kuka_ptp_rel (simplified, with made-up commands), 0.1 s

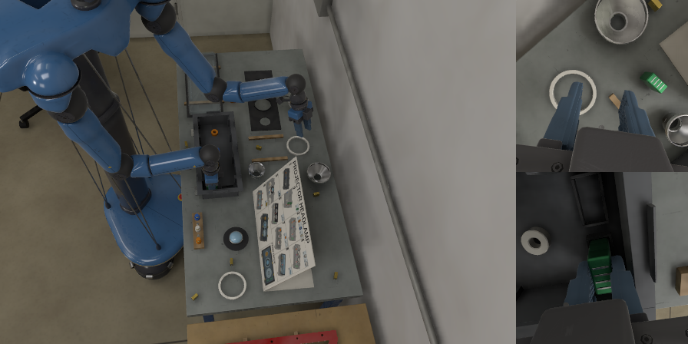R joints -39 5 94 0 -99 2, 384 28 61, 0 0 -100, 60 -80 0, 21. L joints 21 24 91 12 -97 -31, 610 370 201, 35 -9 -93, -22 -97 1, 40. Torso joints 784. Base. Camera 890 -650 1587, -21 47 -86, 87 50 6

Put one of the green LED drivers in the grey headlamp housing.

R: PTP_REL {A1 0.00, A2 -0.05, A3 -0.47, A4 0.00, A5 0.52, A6 0.00}
R: GRIP(0.0)
